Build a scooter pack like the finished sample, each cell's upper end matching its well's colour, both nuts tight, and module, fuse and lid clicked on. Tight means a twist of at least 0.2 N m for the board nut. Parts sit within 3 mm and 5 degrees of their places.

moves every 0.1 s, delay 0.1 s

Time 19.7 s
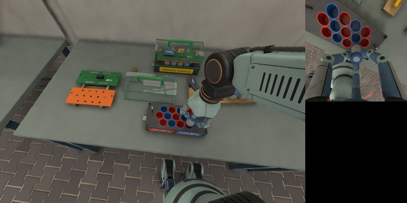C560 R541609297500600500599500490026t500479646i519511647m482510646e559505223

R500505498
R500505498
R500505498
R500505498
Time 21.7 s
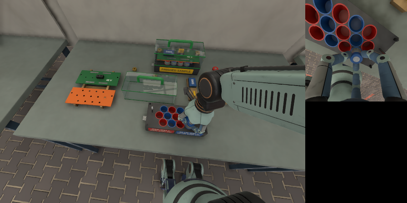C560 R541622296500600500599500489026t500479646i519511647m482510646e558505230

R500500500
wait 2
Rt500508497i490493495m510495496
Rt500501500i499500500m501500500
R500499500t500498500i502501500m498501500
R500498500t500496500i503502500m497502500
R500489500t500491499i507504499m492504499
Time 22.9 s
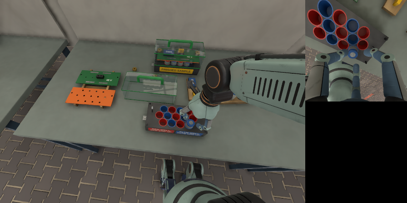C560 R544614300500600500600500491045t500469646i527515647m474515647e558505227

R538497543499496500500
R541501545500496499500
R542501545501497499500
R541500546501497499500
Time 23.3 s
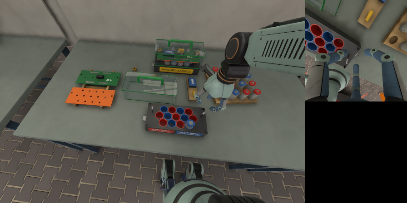C560 R561612318499600499600500496046t500469647i527515647m473515646e555506241

R541500546501496499500
R541501546501496499500
R541502545500497499500
R537504541500497500500
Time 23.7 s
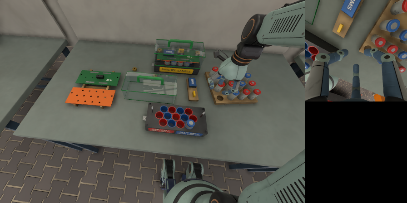C560 R578612338500600500600500501046t500469647i527515647m473515646e560512259

R531508535501497500500
R519515521
R507519509
R501513502
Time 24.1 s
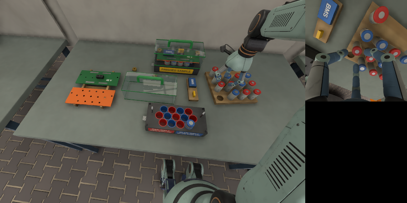C560 R589617350499600499600501504046t500469647i527515647m473515646e566520273

hold
R500500500
hold
R500501500t500505500i495497500m504498500
R500507500
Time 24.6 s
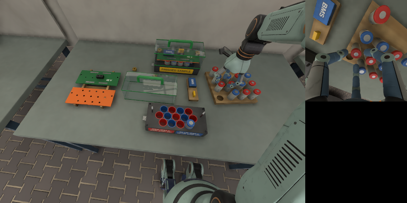C560 R590619351500600500600500504046t500469647i527515647m473515646e566521275

R499513499t500505500i495497500m504498500
R499514499t500505500i495497500m504498500
R500511500t500505500i495497500m504498500
R500507500t500505500i495497500m504498500
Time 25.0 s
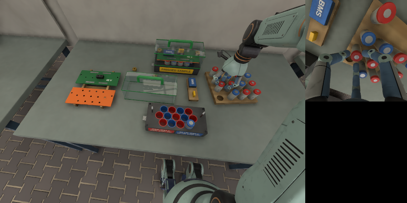C560 R589623350500600500600500504034t500476647i521512647m478513646e567522276

Rt500502500i499500499m504497500
Rt500503499i495497498m504498499
Rt500508496i488493494m511494495
Rt500511495i484491492m513492493
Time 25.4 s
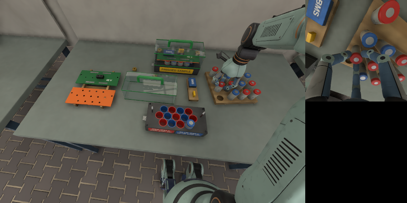C560 R589625351500600500600500504029t500478647i519511647m480512647e567522277

Ri485492493
Ri486492493
R500498500
R500488500
R499476499
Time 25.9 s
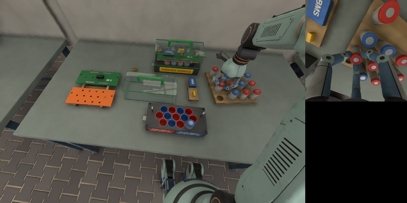C560 R589624350500600500600500504026t500479646i518510646m481511646e567522277

R494466495
R487461490500502500500i485492493m513492493
R471473477500503500500t500512495i484491492m515490492
R457489466500504500500t500514494i482490491m517489491
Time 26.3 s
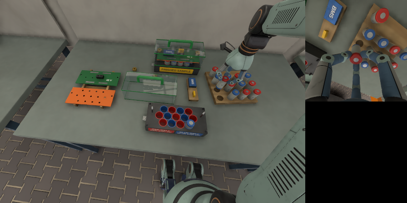C560 R585610347500600501600500502026t500479646i518510646m481511646e564518270

R451498461499504500500t500515493i481490490m518489490
R451499461499504500500
R450499461500504500500
R450499460500505501500
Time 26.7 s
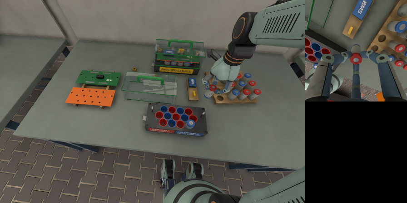C560 R564609330501600500600499496026t500479646i518510646m481511646e557510254

R454499463499504501500
R459500468499503501500
R470504477499502501500
R481508485499502501500
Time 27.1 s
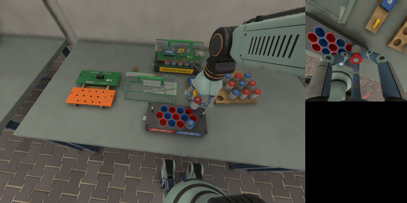C560 R546609315501600501600500491026t500479646i517510646m481511646e556506239

R491506493
hold
hold
hold
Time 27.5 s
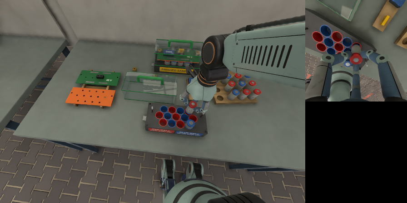C560 R542611312500600500599500490026t500479646i518510646m481511646e556506238

R500501500
R500503500
R500505500
R500505501
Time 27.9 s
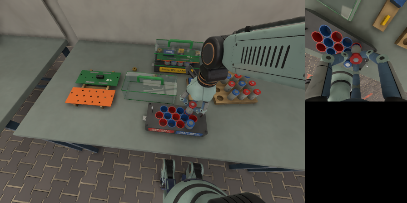C560 R542612312500600500599500490026t500479646i518510646m481511646e556506238

R500505501
R500506500
R500506500
R500505500
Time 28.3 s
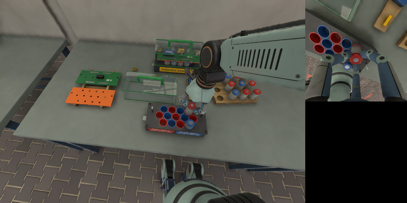C560 R542614312500600500599500490026t500479646i518510646m481511646e556506240

R500505500
R500505500
R500505500
R500505500
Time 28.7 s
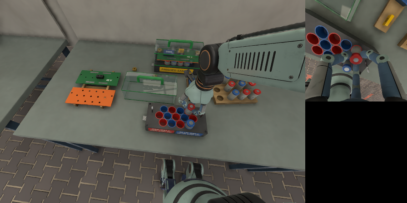C560 R542617313500600500599500490026t500479646i518510646m481511646e555506241

R500505500
R500505500i482489490
R500505500
R500506500
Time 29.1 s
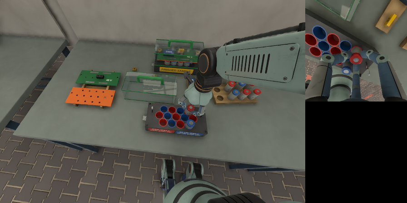C560 R542619313500600500599500490026t500479646i518510646m481511646e555507243

R500506500
R500505500
R500504500
hold
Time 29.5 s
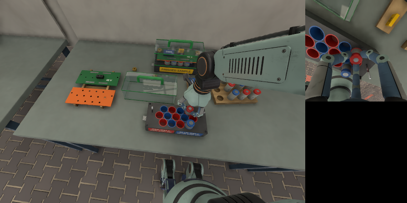C560 R542622313500600500599500490026t500479646i518510646m481511646e555507244

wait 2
Rt500507497i491495496m509494496
R500499500t500501500i499500500m501500500
Rt500498500i502501500m498501500
R500497500t500496500i503502500m497502500
R500489500t500492500i508504500m493504500
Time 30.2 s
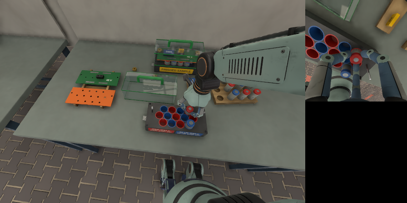C560 R542622313500600500599500490030t500477647i520511647m479512647e555507245

R502480501t500493500i507504500
R514478508500499500500m496502500
R528481517500498500500m499500500
R540489526500497500500
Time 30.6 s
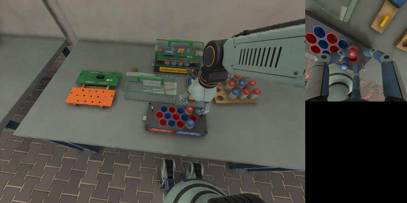C560 R546614315499600500600501491045t500470646i526515647m473516647e556506241

R548497530500497499500
R551500532500497499500
R551501532500496499500
R552501532500496499500
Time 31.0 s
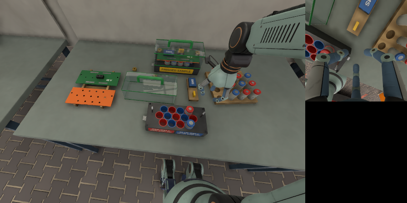C560 R567612328499600500600501495045t500470646i527515647m473515647e556509250

R552501532500496499500
R552501533501496499500
R550501532501497499500
R546504529500497499500
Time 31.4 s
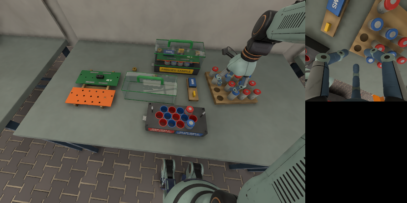C560 R589612342500600500600500501045t500470646i527515647m473515647e563515265

R538508524500497499500
R524515515
R510519506
R502513501
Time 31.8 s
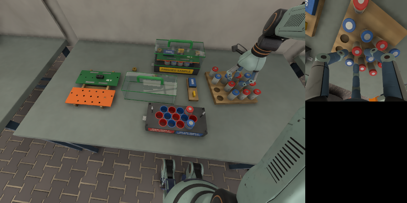C560 R603617351500600499600500504045t500470646i527515647m473515647e571523276

hold
hold
hold
R499507500t500505500i495498500m505497500
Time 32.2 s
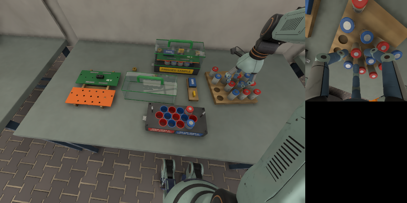C560 R603619351500600500600500504045t500470646i527515647m473515647e571524277

R499514500
R500514500t500505500i495497500m505497500
R500511500t500504500i495497500m505497500
R500506500t500504500i495497500m505497500
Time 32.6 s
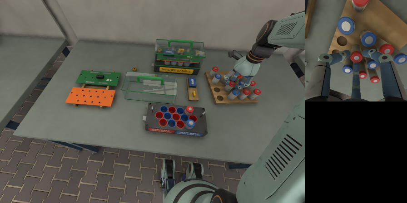C560 R603624351500600500600500504034t500475646i522513647m478512647e572525279

R500502500t500504500i495497500m505497500
Rt500502500i500500499m501500499
Rt500505498i492496496m508496496
Rt500511495i485491492m515492492
Rt500515493i480488489m520489489
hold
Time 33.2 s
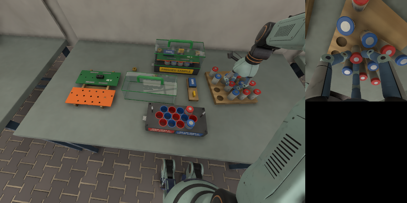C560 R603625351500600500600500504026t500479646i519511646m482510646e572525279

R500498500i481489490
R500489500
R500478500
R500464500
R500454500
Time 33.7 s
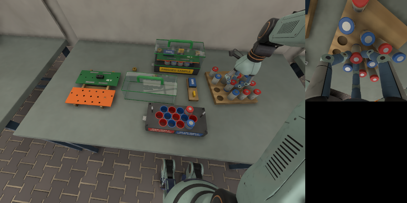C560 R603620351500600500600500504026t500479646i519510646m482510646e571524278

R500446500
R497444498500501500500
R484458487500502500500
R469475474500503500500
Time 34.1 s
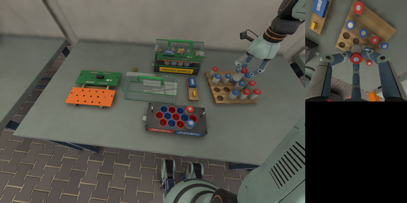C560 R603598351501600500600499504026t500479646i519510646m482510646e569520272

R459488466500503500500
R454496463500503501500
R453499462499503501500
R453500462499503501500
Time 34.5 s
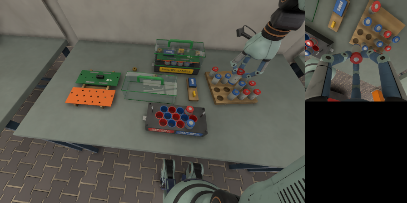C560 R586591337501600501600499499026t500479646i519510646m482510646e560511256

R453500462500503500500
R454500461500503500500
R454500462499503501500
R454501463499503501500
